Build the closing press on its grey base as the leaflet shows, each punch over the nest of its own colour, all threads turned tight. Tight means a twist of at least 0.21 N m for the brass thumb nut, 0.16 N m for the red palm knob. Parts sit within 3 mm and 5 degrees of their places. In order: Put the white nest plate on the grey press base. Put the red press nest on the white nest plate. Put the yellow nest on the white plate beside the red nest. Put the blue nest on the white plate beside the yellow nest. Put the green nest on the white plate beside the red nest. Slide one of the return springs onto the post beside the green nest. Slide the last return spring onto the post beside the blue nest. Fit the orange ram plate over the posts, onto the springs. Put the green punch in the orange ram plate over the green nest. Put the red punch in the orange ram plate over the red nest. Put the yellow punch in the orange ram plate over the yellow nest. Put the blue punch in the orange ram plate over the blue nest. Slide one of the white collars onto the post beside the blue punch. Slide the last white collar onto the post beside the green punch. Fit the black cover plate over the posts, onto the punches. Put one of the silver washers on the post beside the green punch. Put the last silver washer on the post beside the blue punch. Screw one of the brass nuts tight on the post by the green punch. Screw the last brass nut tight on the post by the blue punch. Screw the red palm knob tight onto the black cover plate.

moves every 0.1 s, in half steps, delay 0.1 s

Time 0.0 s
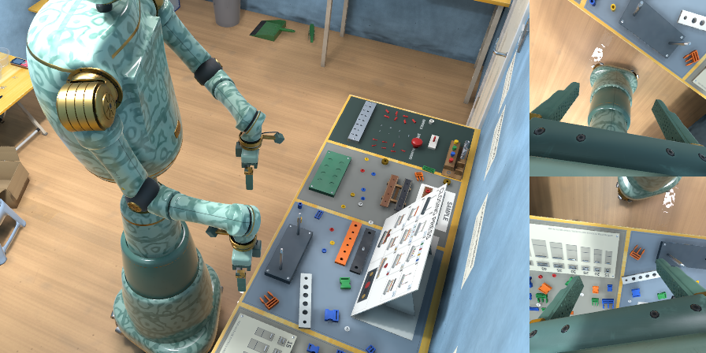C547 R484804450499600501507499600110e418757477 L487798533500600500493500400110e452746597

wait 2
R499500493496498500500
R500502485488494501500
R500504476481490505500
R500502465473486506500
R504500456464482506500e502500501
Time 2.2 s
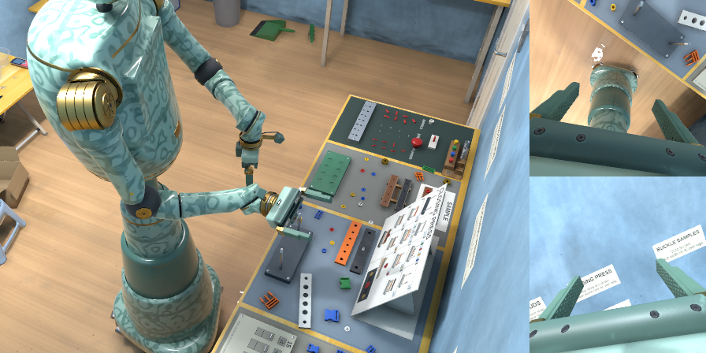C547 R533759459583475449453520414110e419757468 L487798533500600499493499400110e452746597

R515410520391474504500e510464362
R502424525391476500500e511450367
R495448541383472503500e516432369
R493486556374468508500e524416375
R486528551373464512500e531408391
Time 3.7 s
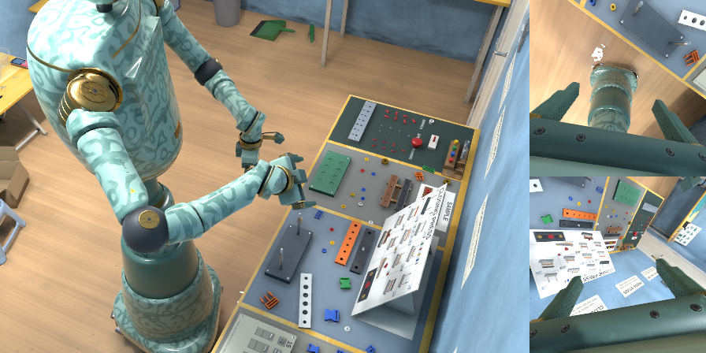C547 R523751482547568556470452583110e440703408 L487798533500600500493500400110e452746597

R448488449451458511500e508436491
R450482445456460511500e503444493
R450480441458464512500e501446494
R451478441462466512500e498452495
R455474443466468513500e492456492
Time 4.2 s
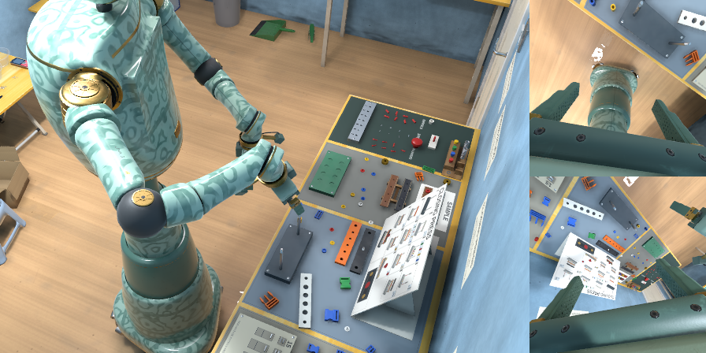C547 R510748468523592533442486580110e441687405 L487798533500600500493500400110e452746597

R458474447470472513500e495460496
R460476452475474513500e491462496 Le498496499
R465476456477476512500e489468495
R469478462482480512500e491476496
R474480469485484509500e494476499
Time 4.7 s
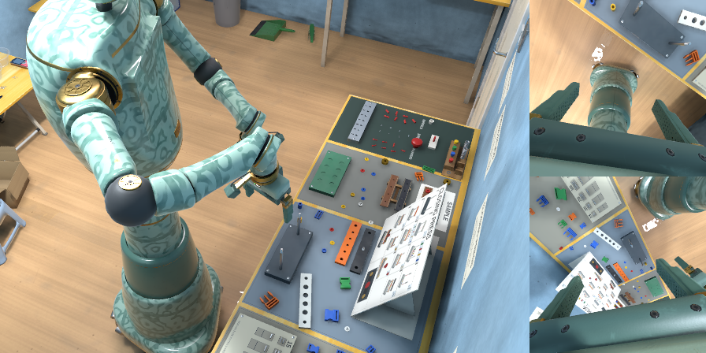C547 R499741453508599511423499564110e439677403 L487798533500600500493500400110e451746597

R478482475488486508500
R482486481490488507500
R487490485493492506500
R491494492
R497496497497498501500
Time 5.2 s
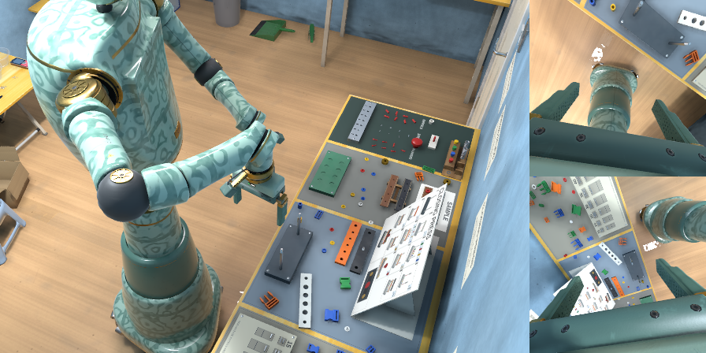C547 R494737446501600501416500554110e437673402 L487798533500600499493499400110e452747597

hold
hold
L502480505
L505458513
L509436519
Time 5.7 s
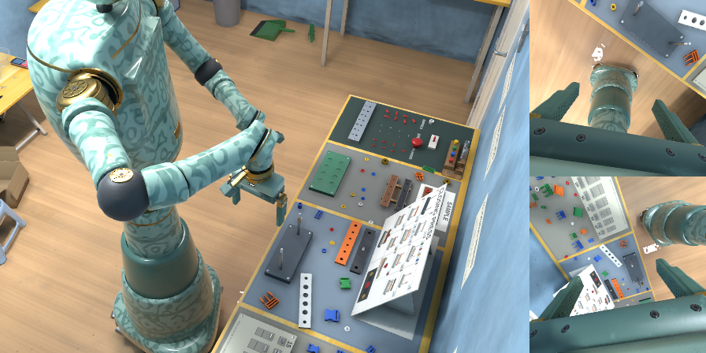C547 R494737446500600500415500553110e437672402 L487797533500600500493500400110e452747597

L512420523
L515408526
L514406528
L514404528e568422543
L514406528
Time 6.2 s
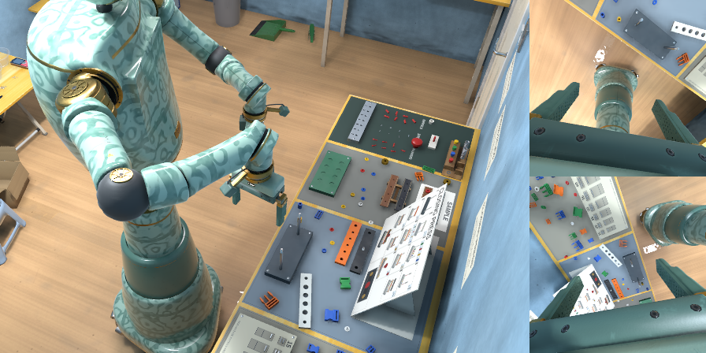C547 R494737446500600500415500553110e437672402 L490777539501600499493499400110e461739604

L514412528
L511422525
L508438517
L504460511e524450515
L502480505
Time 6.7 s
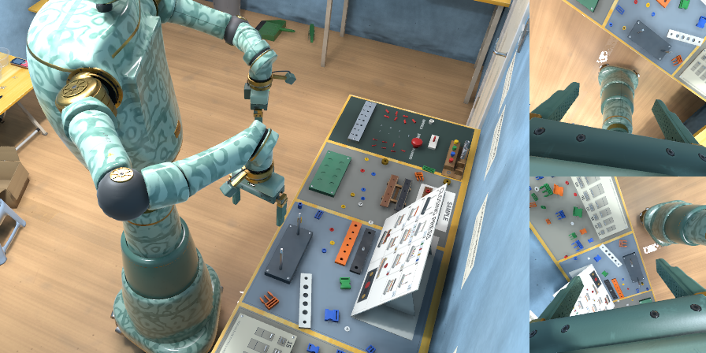C547 R494737446500600500415500553110e437672402 L494754547501600500493500400110e474718614

hold
hold
hold
R498502499 L500504500e504494502
R498508499e500512500 L500510500e508486506
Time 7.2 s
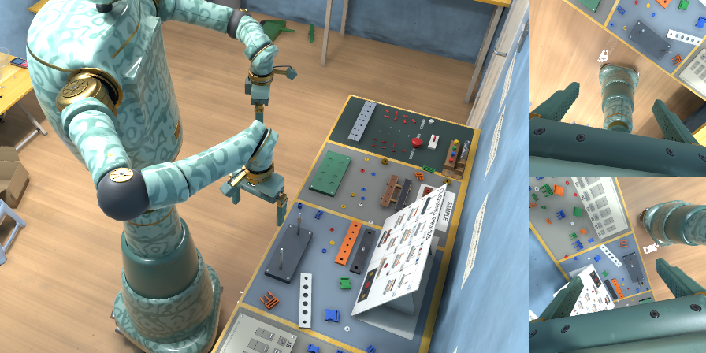C547 R494737446500600500415500553110e437672402 L494750547500600500493500400110e476715615

R499516502e500522500 L500514500e511486509
R499522502e500530500 L500520500e511494509
R500530500e501536498 L499528502e510502507
R500534500e501542498 L497534501e508510506
R500538500e501546498 L498540499e508516506
